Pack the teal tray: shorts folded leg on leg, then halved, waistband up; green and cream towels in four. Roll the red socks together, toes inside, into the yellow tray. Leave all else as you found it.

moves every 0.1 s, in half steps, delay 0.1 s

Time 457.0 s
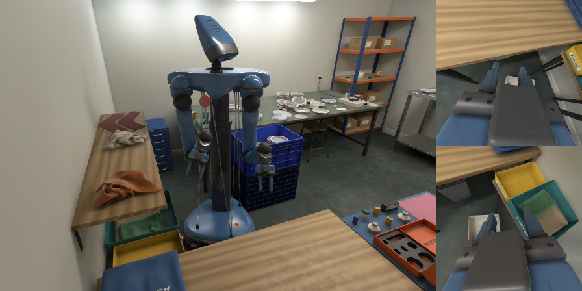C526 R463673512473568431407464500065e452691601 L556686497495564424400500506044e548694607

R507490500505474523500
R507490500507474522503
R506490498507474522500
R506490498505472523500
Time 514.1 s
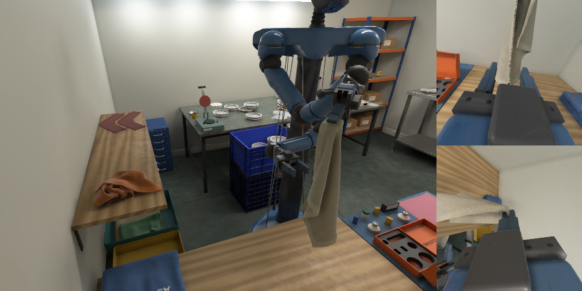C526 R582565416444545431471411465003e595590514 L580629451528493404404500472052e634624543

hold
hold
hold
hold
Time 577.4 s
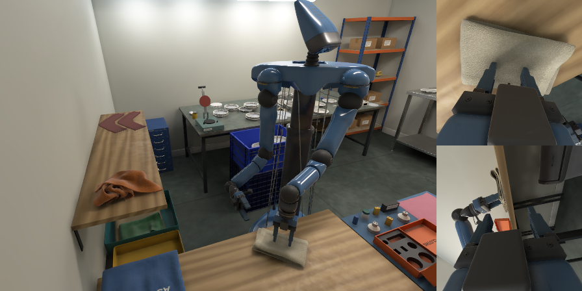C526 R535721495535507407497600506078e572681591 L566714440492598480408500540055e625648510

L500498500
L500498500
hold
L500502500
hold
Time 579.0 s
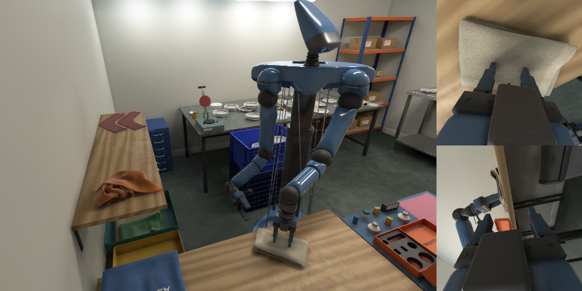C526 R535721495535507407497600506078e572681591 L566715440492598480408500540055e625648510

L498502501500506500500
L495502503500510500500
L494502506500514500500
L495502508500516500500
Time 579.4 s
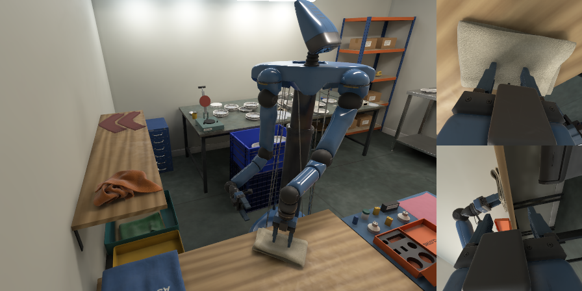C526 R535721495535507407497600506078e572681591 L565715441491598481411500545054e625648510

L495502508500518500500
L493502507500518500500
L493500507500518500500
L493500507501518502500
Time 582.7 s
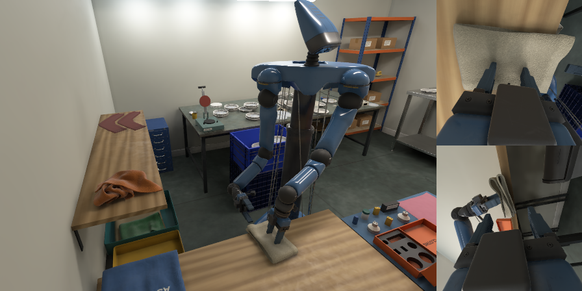C526 R539721491535503406499600502078e572681591 L558716449481598493465500594054e624647510

R522498474494500499500
R520498473493500497500
R518496472493500497500
R517498470494500499500
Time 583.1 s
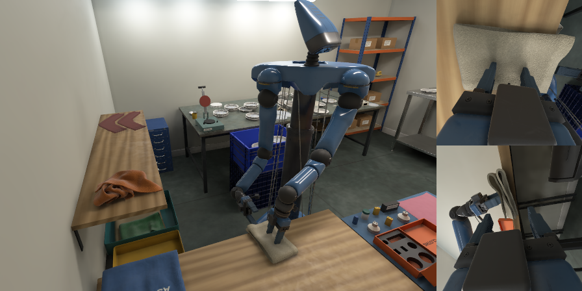C526 R544720485535498406501600498078e571681591 L558716449481598493465500594054e624647510

R517498470494500499500
R514498470493500497500
R514498470493500497500
R514500470493500497500
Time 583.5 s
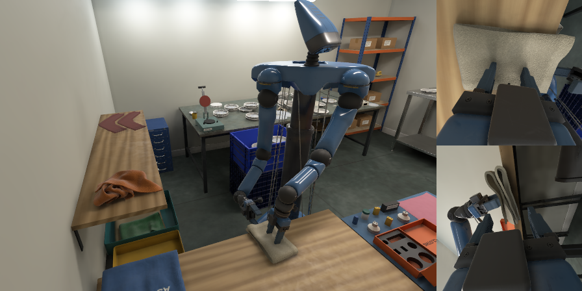C526 R548720478535492407503600493078e568681588 L558716449481598493465500594054e624647510

R512498471493500497500
R512498471493500497500
R510498475
R505500482497500499500
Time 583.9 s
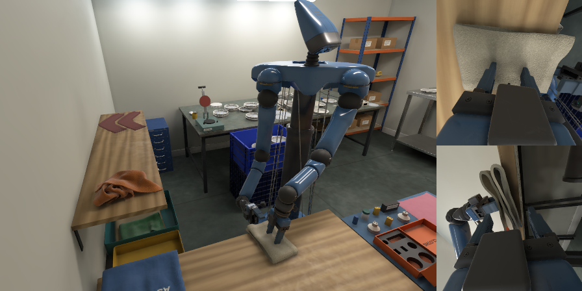C526 R551719471534487407505599488078e565681582 L558716449481598493465500594054e624647510

R502500492
hold
hold
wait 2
R497500499500500500496
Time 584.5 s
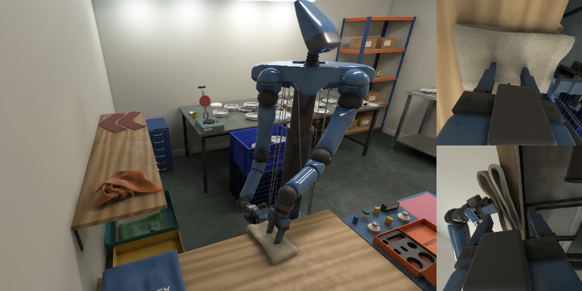C526 R551719470534486407505599487078e564681580 L558716449481598493465500594054e624647510

R493500497
R492500498500500500492
R492498498
R492498498501500502493
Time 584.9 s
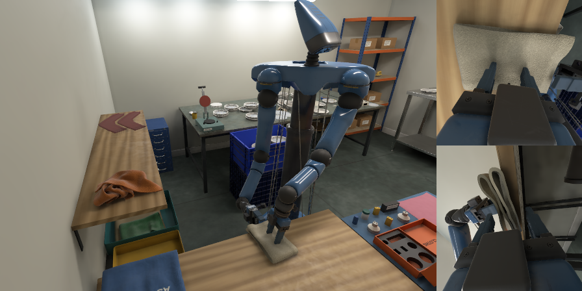C526 R550720470534486407505599487070e563681579 L558716449481598493465500594054e624647510

R492496498503500501500
R493496497503500501486
R496496498503500501500
R496494498504500502489
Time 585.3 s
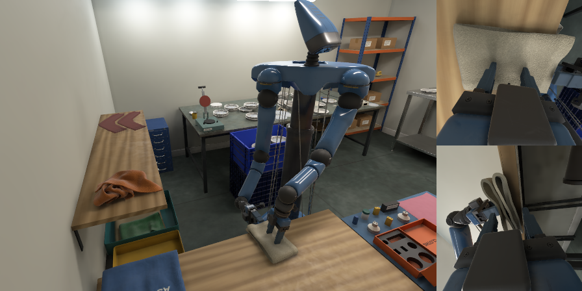C526 R548719469534488407504599488050e563681579 L558716449481598493465500594054e624647510

R499492498
R500492500503500501487
R502494499506500501500
R501494497506500501490
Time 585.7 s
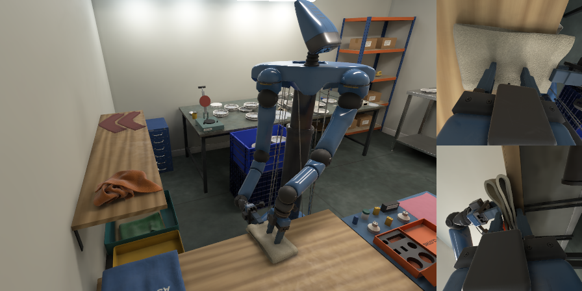C526 R548717469535490407503600491026e564681581 L558716449481598493465500594054e624647510

R501496497504500502490
R501498497504500502492
R501500497503500501492
R500498500500500500495
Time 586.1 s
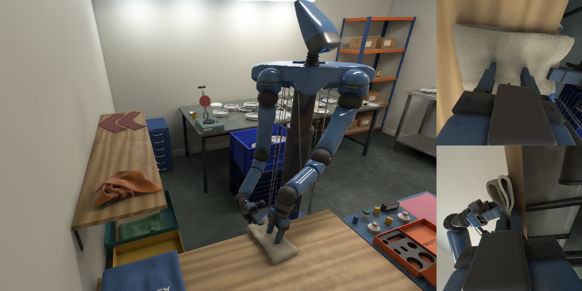C526 R548717468535494406502600495011e565681582 L558716449481598493465500594054e624647510

R500500500500500500495
R500500500500500500495
hold
hold
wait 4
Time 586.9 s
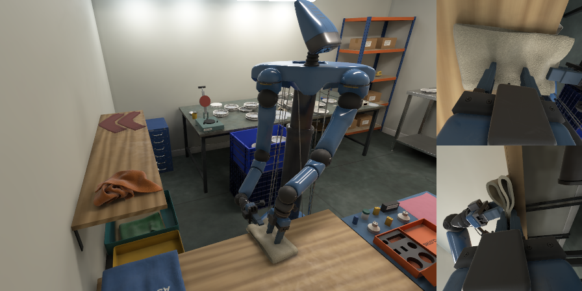C526 R548717468535494406502600495010e565681582 L558716449481598493465500594054e624647510

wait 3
R500498500
R500496500503500501510
R500494500
R500494500504500502508
R500494500
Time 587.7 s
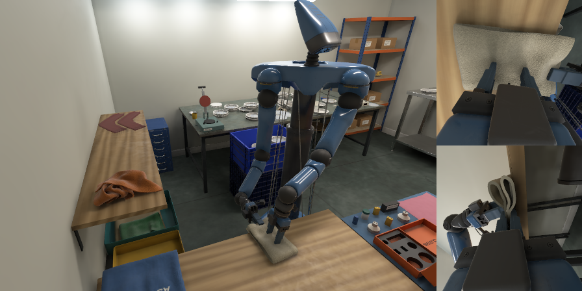C526 R548716468535496406502600496010e565681583 L558716449481598493465500594054e624647510

R500494500504500502518
R500492500506498501500
R499492498506498501500
R499494498
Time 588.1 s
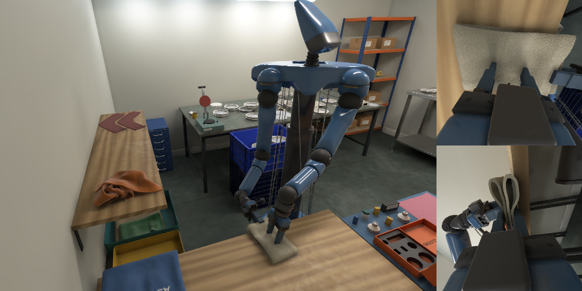C526 R548714468535500407500600500028e566681584 L558716449481598493465500594054e624647510

R502496496503500501500
R503496493
R502498492503500501497
R502498492504500502508
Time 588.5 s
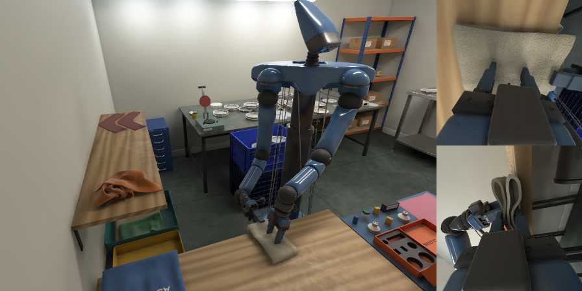C526 R549713467536502407500600502028e566681585 L558716449481598493465500594054e624647510

R503498493504500502490
R502504496
R501506497500500500490
R499506498500500500490
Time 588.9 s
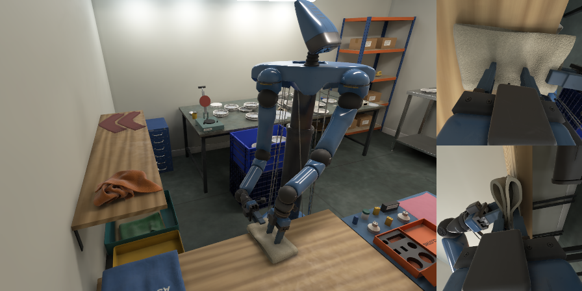C526 R549714466536504407499600504017e566681584 L558716449481598493465500594054e624647510

R500508500500500500492
R500508500500500500494
R500504500500500500494
R500502500500500500495
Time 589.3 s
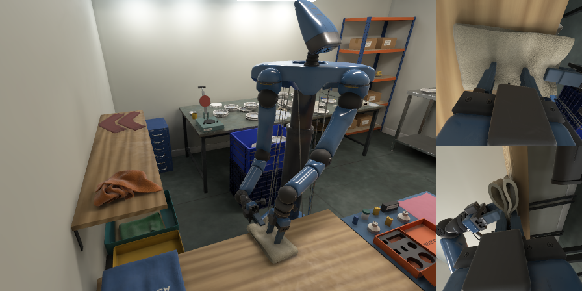C526 R549715466536504407499600504011e566681584 L558716449481598493465500594054e624647510

R500502500500500500495
R500500500
hold
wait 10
L504490500499500503500
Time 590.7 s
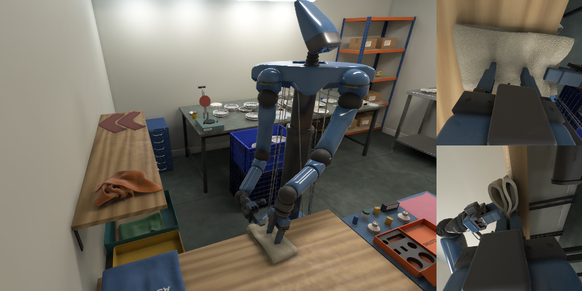C526 R549715466536503407499600503011e566681583 L558716449481598493465500594054e624647510

L507474500498498504500
L513458499499496506500
L518446498497494507500
R500500500503500501500 L523444499497492507500
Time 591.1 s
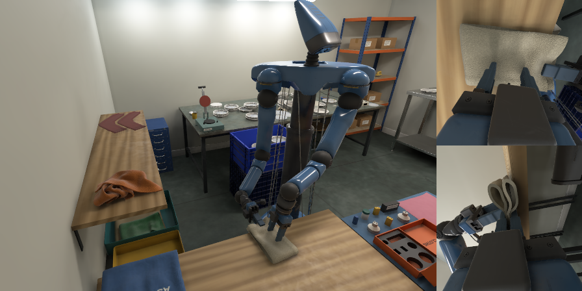C526 R549715466536503407499600503011e566681583 L559710449478597492464500593055e627651512

R500498500 L529446501497492509500
R502494499504500502500 L536450501497488509500
R502490499508500505500 L542458499495486508500
R502482499509500503500 L547462499494486509500
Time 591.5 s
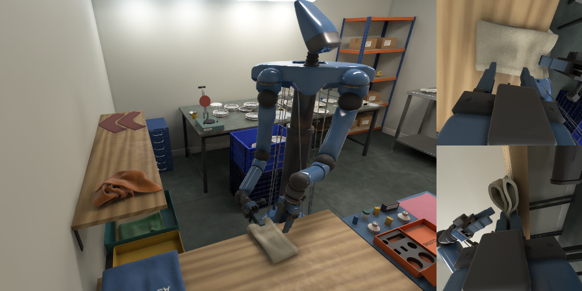C526 R549715466536505407498600505011e566681584 L566698449473595487457500590055e633658516

R502476496509502503500 L551466498494484509497
R502472496509502503500 L552468500495486508500
R501470497508500502500 L552470500495488508500
R502468496507500503500 L554474499495486508500
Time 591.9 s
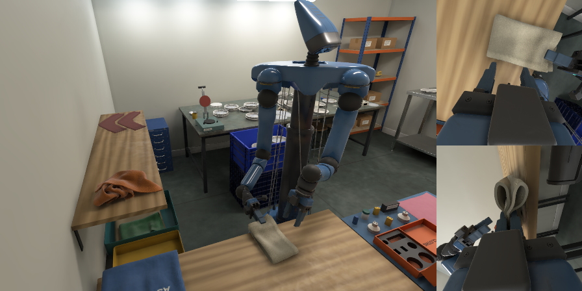C526 R549710465534513407496599512011e568681586 L577690449468593479447501585055e641665520

R502466496508500505500 L556476498495486508496
R502466496509500503500 L557478499495486508500
R502466496508500502500 L558480501495486508500
R502464496509502503500 L557480499495486508500
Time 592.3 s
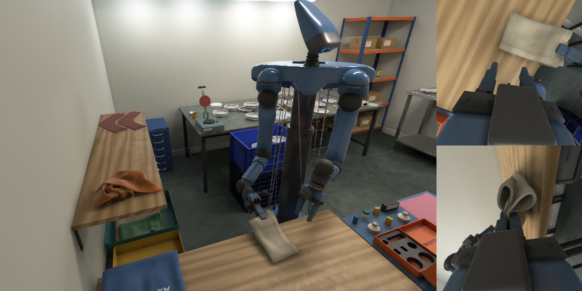C526 R550703464534519408493598517011e568681588 L589685449465590472439500579050e649669524

R502462496511506502500 L557480499493484507500
R503460493511508502500 L559480500493482507500
R503456493512508504500 L559482500494482506497
R505452492512508504500 L559482500493482504500
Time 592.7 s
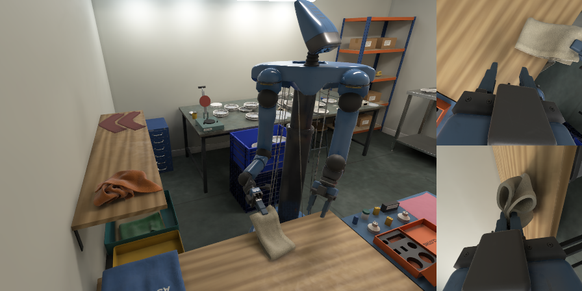C526 R550694463530526408492597525011e569681588 L602680449464586463429500571050e655673529

R503452493511508502500 L559482500492482505500
R504452495511508502500 L559484500492482505500
R504454495511508502500 L560486502492482505500
R504456495511508502500 L562488501493482507500
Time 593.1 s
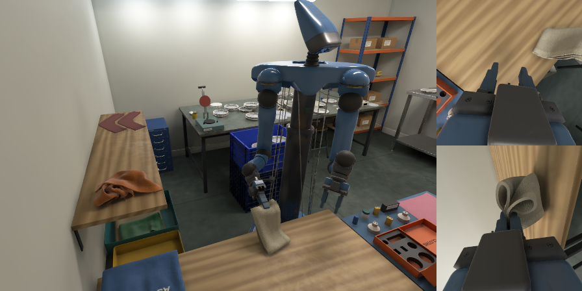C526 R551684462524534409492594533010e568681587 L615676449466582454420501560047e661676535

R502458496512508504500 L562492501493482507500
R502464499511510502500 L561494499493482504500
R501470502510514501500 L561496499493484504500
R500474504507518500500 L562498501493486504500
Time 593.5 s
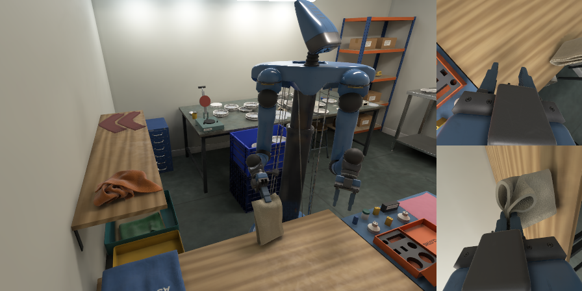C526 R552675461517542411492591541010e567681583 L629674449469577445413500549047e667679541

R498476508504522500500 L562500501492486503500
R496478512503524501500 L565500501492488503500
R497480514503524501500 L565500501494488502500
R496480517502524499500 L562500501494488502500
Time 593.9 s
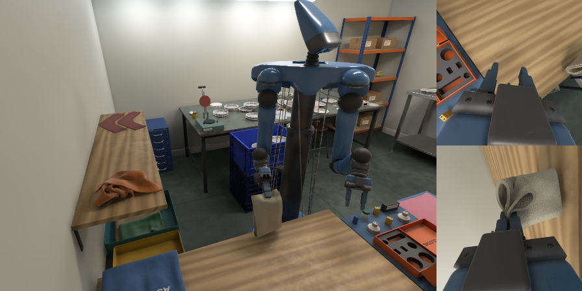C526 R551669462502545411499589545010e567681583 L643674450473573438408500540047e671680548

R496480519502526499500 L561500499494488502500
R495482522503526501500 L564500499492488503500
R495484525504526500500 L562500501492488503500
R493486526503530498500 L554500499492486503500
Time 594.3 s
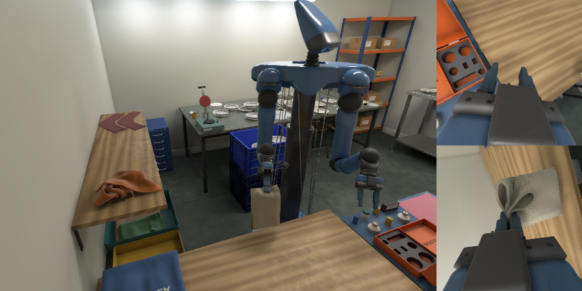C526 R550665467485547413508588546010e568681584 L657674450477569432405500531047e673681554

R493488526502532499500 L544500498492486503500
R493494526501532502500 L528500499494488502500
R493496526499530503500 L512500500496492500500
R492498524495530503500
